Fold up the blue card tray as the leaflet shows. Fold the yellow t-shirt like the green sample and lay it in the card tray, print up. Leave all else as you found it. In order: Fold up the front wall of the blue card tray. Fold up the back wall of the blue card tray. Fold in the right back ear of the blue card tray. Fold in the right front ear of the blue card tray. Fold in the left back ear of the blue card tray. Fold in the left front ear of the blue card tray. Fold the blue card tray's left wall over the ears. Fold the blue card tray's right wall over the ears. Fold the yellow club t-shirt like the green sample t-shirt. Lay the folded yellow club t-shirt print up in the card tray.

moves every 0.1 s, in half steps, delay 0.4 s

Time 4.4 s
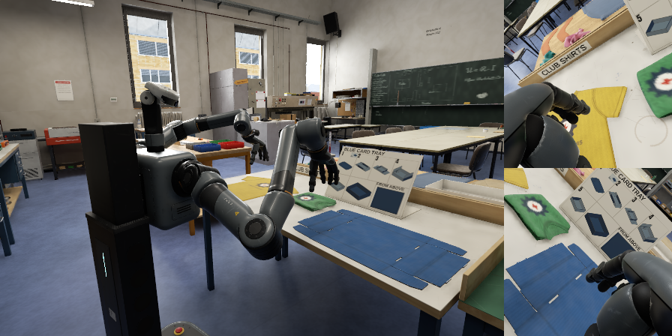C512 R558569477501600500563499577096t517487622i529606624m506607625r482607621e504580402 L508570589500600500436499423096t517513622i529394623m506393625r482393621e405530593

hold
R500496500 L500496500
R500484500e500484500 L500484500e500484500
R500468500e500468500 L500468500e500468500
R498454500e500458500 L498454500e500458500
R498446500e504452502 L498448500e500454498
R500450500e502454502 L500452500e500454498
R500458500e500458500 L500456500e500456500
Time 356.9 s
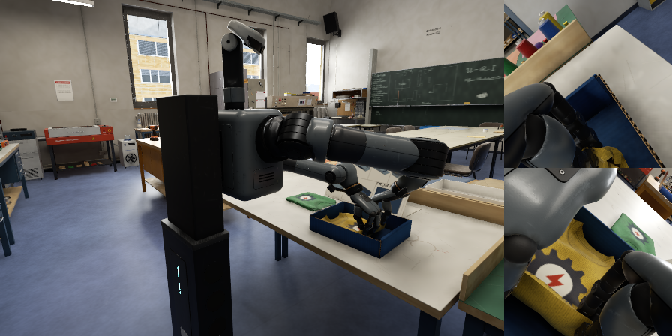C512 R622613493500600500436500577002t514530623i524548624m506550626r487549621e599535405 L599613471500600500436500576000t513463623i524452624m506447626r487452621e512555543

hold
hold
R504502498500498500500 L504500496498498498500
R508504495 L509502491496498496500
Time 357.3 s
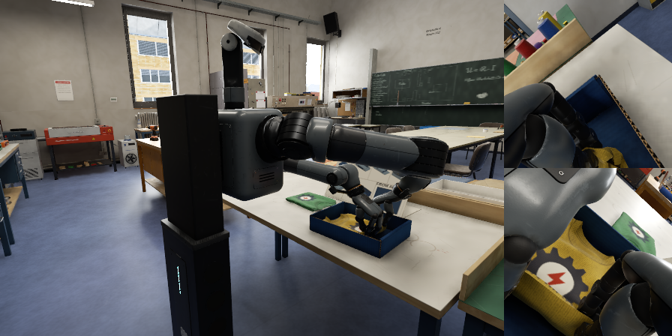C512 R623614492500600500436500577002t514530623i524548624m506550626r487549621e599534405 L599614470500600500436500576000t513462623i524452624m506447626r487452621e513555542

R509506493500496500500 L513504487493496495500
R509506491500496500500 L514504484493496495500
R511506489500496500500 L515502486493494495500
R511504491500496500500 L513502489495494494500
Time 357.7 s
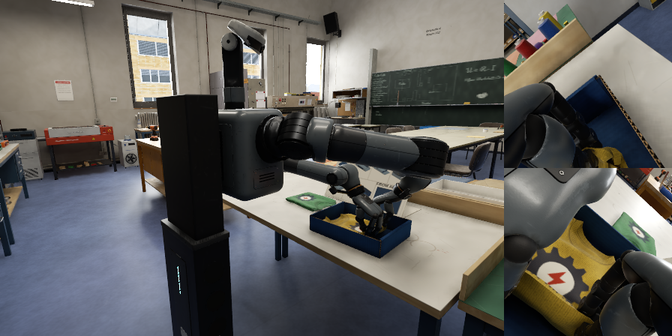C512 R623614492500600500436500577002t514530623i524548624m506550626r487549621e599534405 L600614470501600500435501576000t513463623i524452624m506447626r487452621e513555542

R507504493 L509502489495496494500
R506502495498498500500 L507502491496498496500
L504502496
R502500500
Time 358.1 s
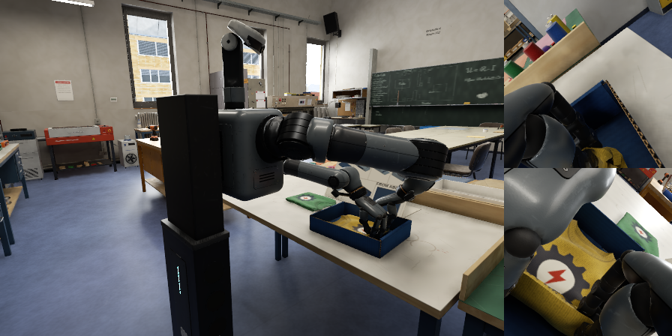C512 R625615490500600500434500575002t514530623i524548624m506550626r487549621e599535406 L603615467504600495433506574000t513462623i524452624m506447626r487452621e513557539

L500500500
hold
hold
hold
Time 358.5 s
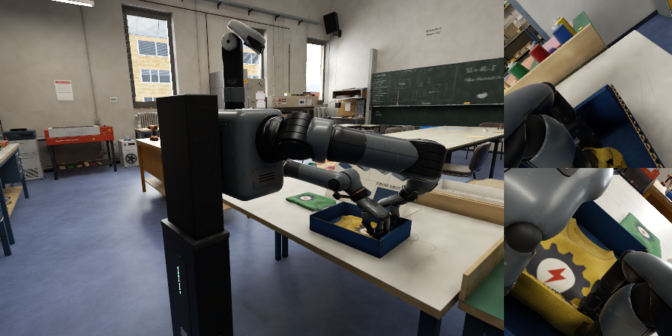C512 R626616489500600500432500574002t514530623i524548624m506550626r487549621e599536407 L605615465507599492431510572000t513462623i524452624m506447626r487452621e513559538

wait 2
Rr500499500 L498500500
R498500500t506531488i499485493m500492495r500503501 L498500502t508472487i499515493m500509494r500496500
R498500502t504512497i501506501m500507498r499508500 L496500504t505494497i501494500m500495498r499489501
R496500502t503496501i502518501m500517499r498518500 L496500504t504511501i502482501m500485499r498478502
R496498504t503492501i502520500m500516499r499515500 L495500507t504515501i502481500m500484499r498483500
R494498505t502489501i502518498m500515499r499509499 L493498507t503517502i502482499m500487499
R495496507t500494500i501508499m500506500r499506500 L493496507t501508500i501492499m500491499
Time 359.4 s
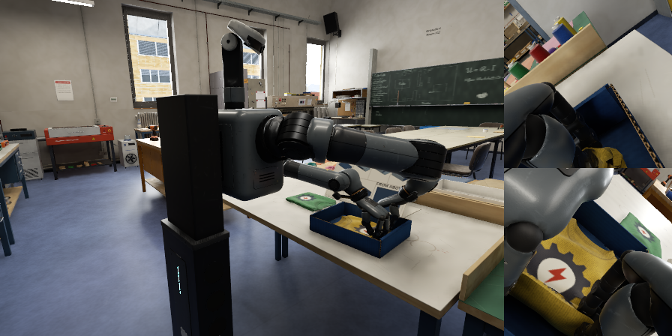C512 R626616489500600500432500574003t514531623i524549624m506552626r487551622e599536407 L605615465507599492431510572000t513462623i524451624m506446626r487450621e513559538

R496494504t500498500i500501500m500501500 L495494507t500502500i500498500m500494499
R496490504t500501500r500503500 L496490504m500500501
R496484502t500501500 L496484502m500503501
R498474502 L496474502t500499500i500501500m500504501
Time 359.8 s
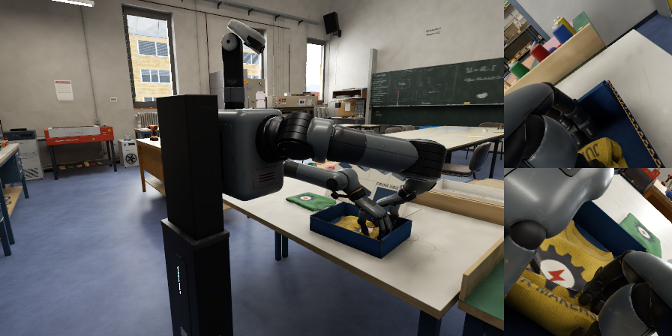C512 R625615490500600500432500574030t517524624i526571624m506570624r486566621e599536407 L603615467507599492432510572030t517476624i526430624m506430624r485431621e511559540

R500466500 L498466502
R498456500 L500456502
R498448500500498500500 L500448502
R500442500e501470490 L500442500
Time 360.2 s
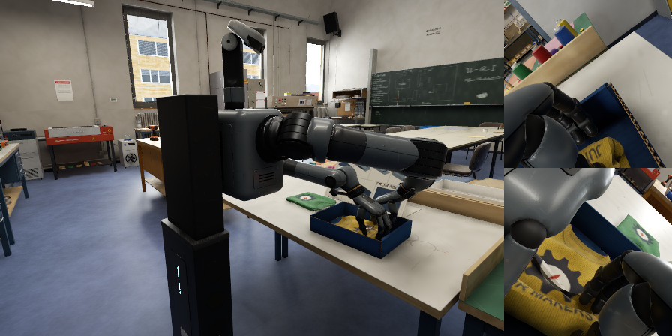C512 R625613491500600500432500574029t517524623i526570625m506570624r485570621e599535407 L603612468507599492431510572031t517477623i526430625m506429625r485431621e511559541

R502444498500500500500e501468490 L496442500500498500500
R509452491500506500500 L485448514500494500500e493480527
R516460484500510500500 L475458527500492500500
R520462480500512500500 L469460533500492500500
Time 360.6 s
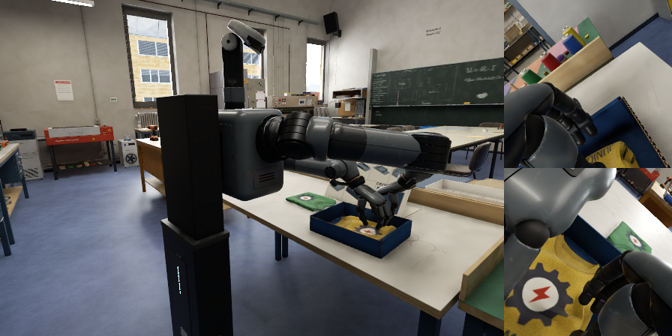C512 R625603491500600500432500573029t517524623i526570625m506570624r485570621e599531404 L603602468507599492431510572029t517476623i526430625m506430625r485431621e511555544

R520464478500512500500 L466464538500490500500
R520464478500512500500 L460476557500486500500
R520468480500512502500 L452490577500484500500
R513480489 L449494588500482498500
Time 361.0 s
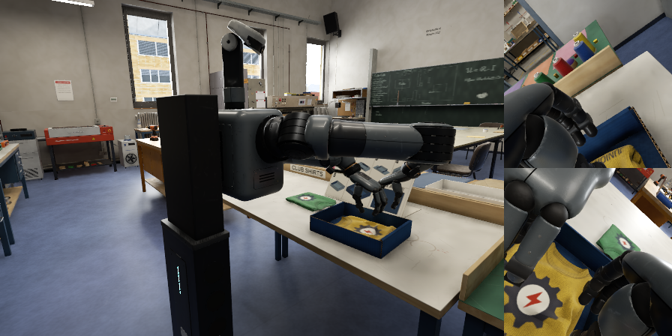C512 R627593488500600500436500577029t517524623i526570625m506570624r485570621e599525401 L599592472507599493428510569029t517476623i526430625m506430625r485430621e510552549

L447498592500482498500
R500498500 L447498592498482500500
L447498590498482500500
L449496588500480500500
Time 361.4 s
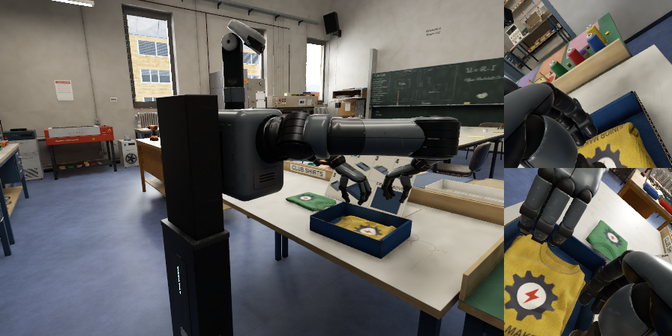C512 R631585484500600501443499582029t517524623i526570625m506570624r485570621e598522397 L590587485509599494422511561029t517476623i526430625m506430625r485430621e499552559

L449496588500480498500
L449496590500482498500e408474526
L447498590500482500500
L447496590500480500500
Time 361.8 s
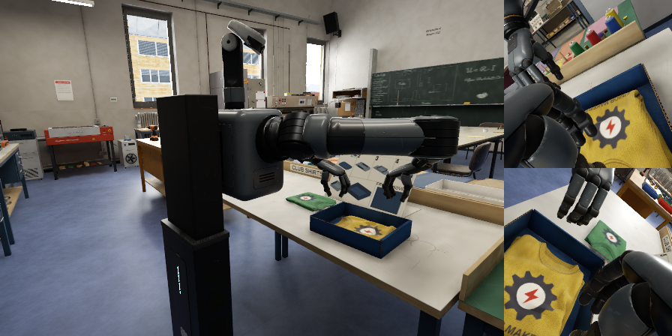C512 R631585484500600501443499582029t517524623i526570625m506570624r485570621e598521397 L580586503511599493415513551029t517476623i526430625m506430625r485430621e480552569

L449496588500480500500
L449496590500482498500
R500500500 L449496590500482498500
L449498590500482500500
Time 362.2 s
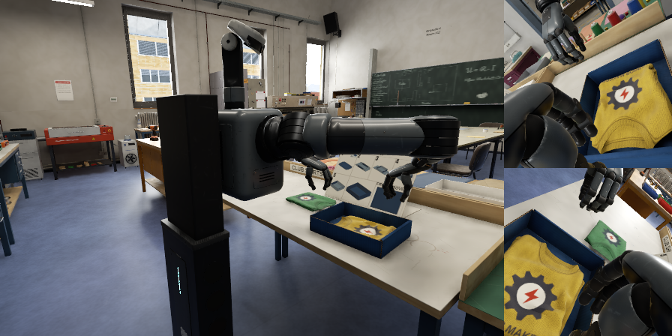C512 R631585484500600501443499582029t517524623i526570625m506570624r485570621e598521397 L568585524514599495408515536029t517476623i526430625m506430625r485430621e460548574

L449496588500482500500
L449496588500480498500
L452496583500482498500
L469498551500488500500
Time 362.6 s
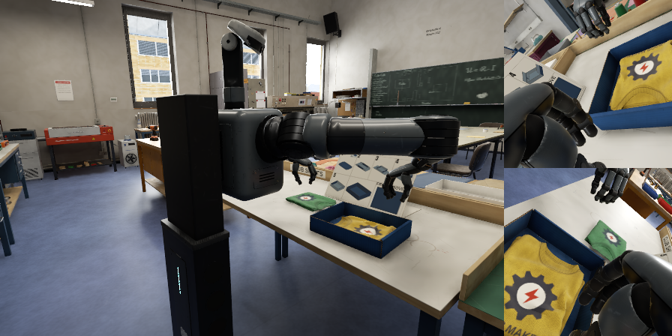C512 R631585484500600501443499582029t517524623i526570625m506570624r485570621e598521397 L557584544516599497404516523029t517476623i526430625m506430625r485430621e441539575

L490498517500496500500
hold
L502500500
hold
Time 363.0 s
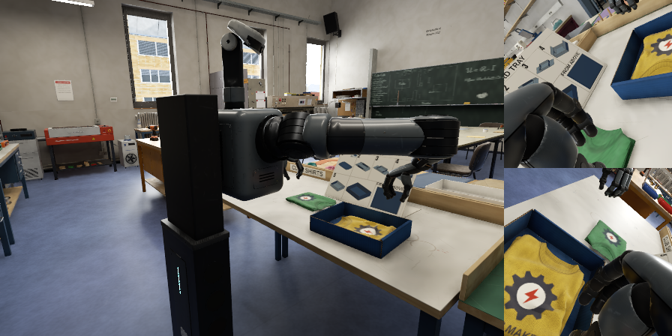C512 R631585484500600501443499582029t517524623i526570625m506570624r485570621e598521397 L546584562517598499402517510029t517476623i526430625m506430625r485430621e427526571

hold
R486504505500514500500t500494500i501506500m500506500r499506500
R473510509500526500500t500488500i501511500m500512500r499512500
R467512510500530498500t500484500i501516500m500516500r499514500
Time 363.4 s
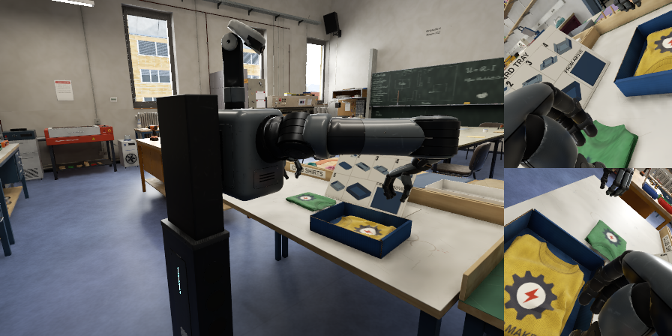C512 R632585484500600500443499582029t517524623i526570625m506570624r485570621e598521397 L546584563517598499402517509029t517476623i526430625m506430625r485430621e426524571

R467510510502530498500t500482500i502517500m500517500r499516500
R467510510502532500500t500482500i502517500m500517500r499516500
R467510511502532500500t500483499i501514500m500518500r498517500
R467512511500530500500t500485498i501511499m500515500r499515500
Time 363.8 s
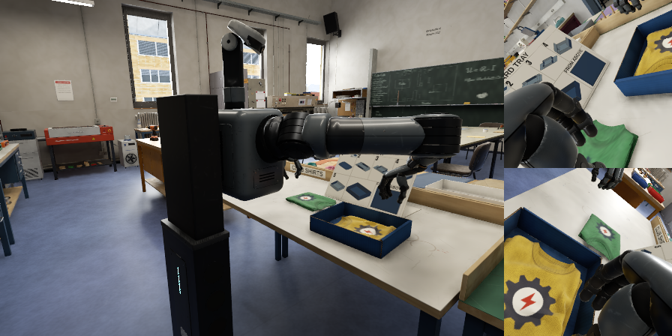C512 R628587485500600500453500588045t517516624i526578625m506578624r485578621e596520394 L546584563517598499402517509029t517476623i526430625m506430625r485430621e426524571

R467512510502530500500i501507499r499510500
R469512509502530500500i501506499
R469510509502530500500r500502500
R469510511502532500500
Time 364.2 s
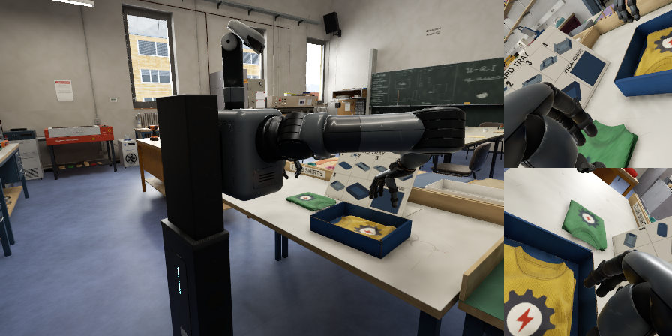C512 R621589488501600501475499597089t517494623i528599625m506601625r483599621e594517388 L546584563517598499402517509029t517476623i526430625m506430625r485430621e426525571

R467512511502532500500
R467512511502530500500
R469510511502530498500
R469510511502532500500e500518500
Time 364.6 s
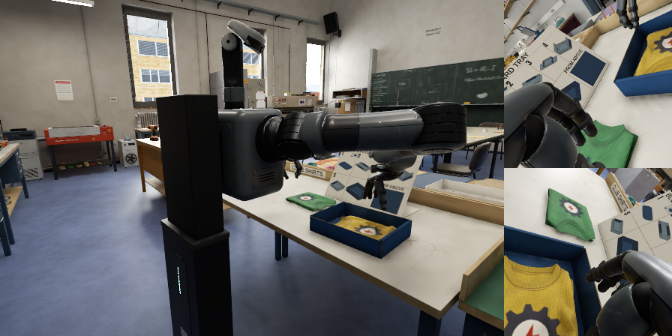C512 R614591490501600503497498600096t517487622i529606623m506607625r482607621e592515385 L546584563517598499402517509029t517476623i526430625m506430625r485430621e426525571

R469510511502532500500
R469510511502530500500
R469510511502530500500
R469510511502532500500
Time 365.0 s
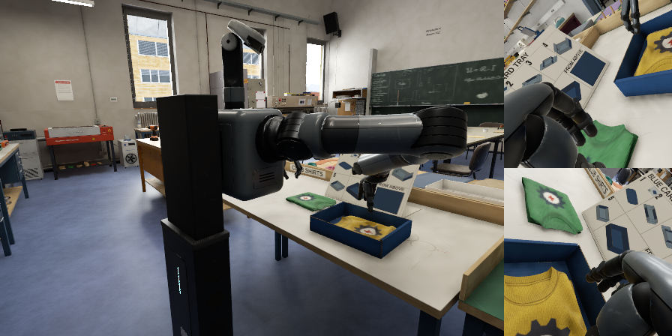C512 R607594492502600503519497598096t517487622i529606623m506607625r482607621e591518383 L546584563517598499402517509029t517476623i526430625m506430625r485430621e426525571

R469508511502532498500
R469508511502530498500
R467510511502530500500
R467512511502530500500
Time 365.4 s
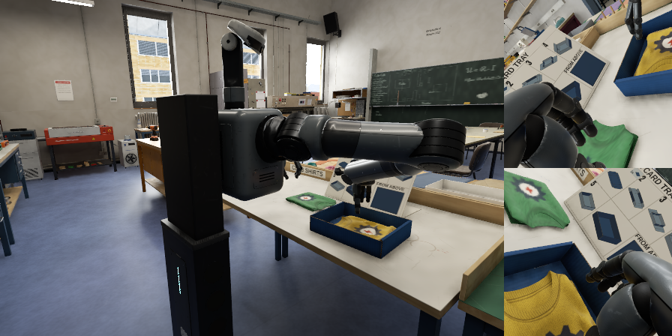C512 R600596495503600504541496591096t517487622i529606623m506607625r482607621e591524384 L546584563517598499402517509029t517476623i526430625m506430625r485430621e426524571

R469512511502530500500
R469512511500530500500
R469510511500528500500
R481504506500516500500
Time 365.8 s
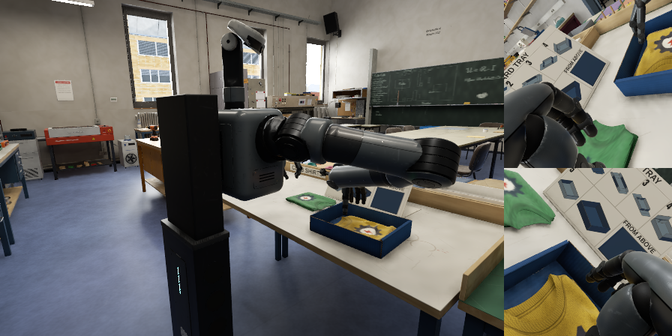C512 R593598497504600505561494579096t517487622i529606623m506607625r482607621e592534387 L546584563517598499402517509029t517476623i526430625m506430625r485430621e426524571

hold
R500500500500500500500
hold
hold
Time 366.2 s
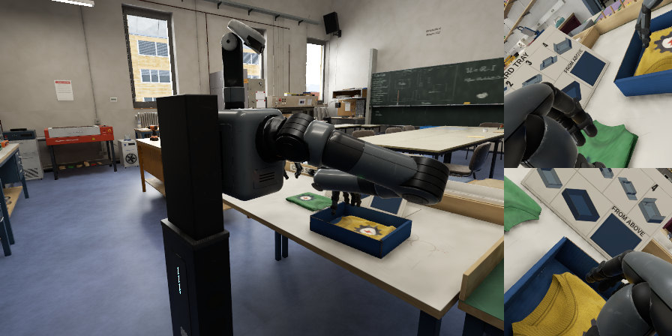C512 R587601500505600505576493564096t517487622i529606623m506607625r482607621e593545394 L546584563517598499402517509029t517476623i526430625m506430625r485430621e426524571

hold
hold
hold
hold
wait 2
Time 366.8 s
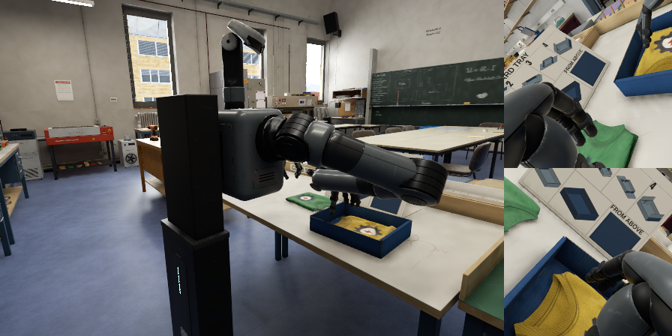C512 R587601500505600505577493564096t517487622i529606623m506607625r482607621e593546395 L546584563517598499402517509029t517476623i526430625m506430625r485430621e426524571

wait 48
R494510499
R488522499
R486526499
R486526499
R490528499e498510504
R496530498
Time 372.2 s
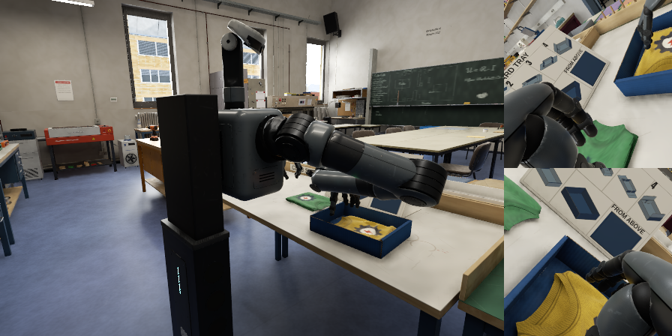C512 R586602500505600505577493564096t517487622i529606623m506607625r482607621e593546395 L546584563517598499402517509029t517476623i526430625m506430625r485430621e426524571

R500530500
R500530500
R500530498
R498530498
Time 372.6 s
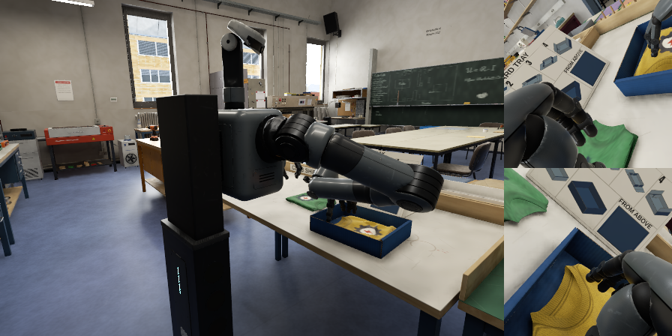C512 R583608500505600505577493564096t517487622i529606623m506607625r482607621e592550396 L546584563517598499402517509029t517476623i526430625m506430625r485430621e426525571

R500522500
R500514500
R500512500
R500512500
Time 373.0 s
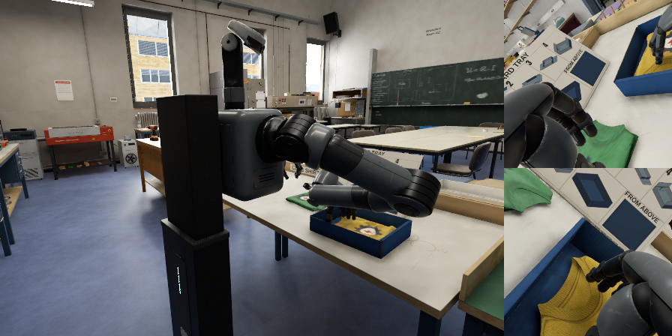C512 R583615499505600505576493564096t517487622i529606623m506607625r482607621e590553396 L546584563517598499402517509029t517476623i526430625m506430625r485430621e426525571

R500512500
R500510500
R500506500
hold
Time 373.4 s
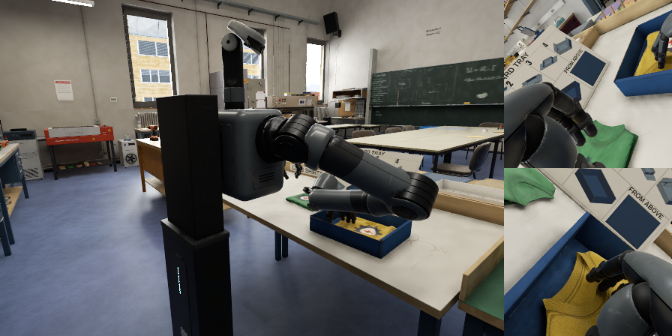C512 R583618499505600504576493564096t517487622i529606623m506607625r482607621e590555397 L546584563517598499402517509029t517476623i526430625m506430625r485430621e426525571

hold
hold
hold
hold
